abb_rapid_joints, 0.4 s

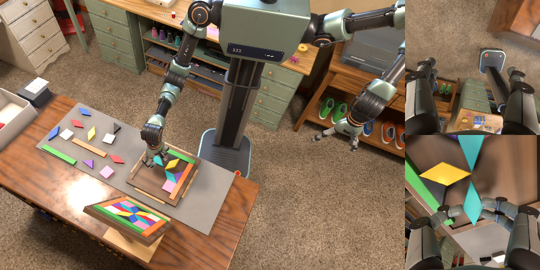R joints 15 16 83 16 -98 35, 498 -343 957, -1 0 -100, 80 -60 -1, 28, tips 0 -24 130, 12 21 131, -12 22 131. L joints -23 136 122 -61 47 -60, 412 363 1226, 0 0 -100, 0 -100 0, 126, tips 0 75 145, 12 -74 147, -12 -74 147. Torso joints 916. Base. Camera 1034 -93 2084, -54 -5 -84, -18 98 6
T_ROB_R: MoveAbsJ [15.3,15.9,82.5,15.7,-98.4,34.7], vmax, fine, tool0;
T_ROB_R: g_MoveTo 28.1;
T_ROB_R: Set_thumb [0.0,-23.6,129.8];
T_ROB_R: Set_index [11.5,21.3,130.9];
T_ROB_R: Set_middle [-11.5,21.9,130.7];
T_ROB_L: MoveAbsJ [-22.9,136.0,122.1,-61.1,47.0,-59.6], vmax, fine, tool0;
T_ROB_L: g_MoveTo 126.1;
T_ROB_L: Set_thumb [0.0,75.1,145.4];
T_ROB_L: Set_index [11.5,-74.1,146.5];
T_ROB_L: Set_middle [-11.5,-74.1,146.5];
Set_torso [916.2];
Set_base [0.0,0.0,0.0];

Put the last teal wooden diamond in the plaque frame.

T_ROB_R: MoveAbsJ [15.7,14.8,82.0,14.4,-97.8,35.9], vmax, fine, tool0;
T_ROB_R: g_MoveTo 13.3;
T_ROB_R: Set_thumb [0.0,-20.9,128.7];
T_ROB_R: Set_index [11.5,19.0,130.1];
T_ROB_R: Set_middle [-11.5,20.3,130.0];
T_ROB_L: MoveAbsJ [-23.0,136.0,122.1,-61.0,47.0,-59.7], vmax, fine, tool0;
Set_base [0.1,0.0,0.0];
